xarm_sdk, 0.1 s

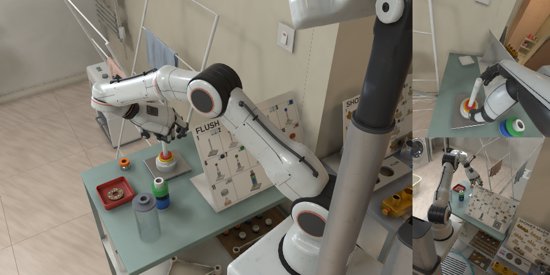R 717 -12 180, 26 -22 -94, -60 -80 3, 90, tips 21 10 177, 34 121 178, 9 123 178, -14 57 94, -30 56 84. Base. Camera -233 575 1035, 60 -50 -62, -65 -76 -3
arm.set_servo_cartesian([717.0, -11.7, 179.9, 178.4, -19.9, -36.5])
arm.set_gripper_position(563)
arm.move_thumb(21.4, 10.3, 176.7)
arm.move_index(33.6, 121.1, 177.8)
arm.move_middle(8.9, 122.8, 177.8)
arm.move_ring(-13.8, 56.8, 93.5)
arm.move_little(-30.5, 55.7, 84.2)
base.move(0.0, 0.0, 0.0)

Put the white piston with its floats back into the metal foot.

arm.set_servo_cartesian([703.1, 1.2, 228.6, 178.3, -16.8, -34.5])
arm.set_gripper_position(443)
arm.move_thumb(21.4, 20.3, 176.7)
arm.move_index(33.6, 109.1, 177.8)
arm.move_middle(8.9, 110.8, 177.8)
arm.move_ring(-13.9, 57.3, 93.0)
arm.move_little(-30.3, 56.1, 84.3)
base.move(-0.1, 0.1, 0.0)
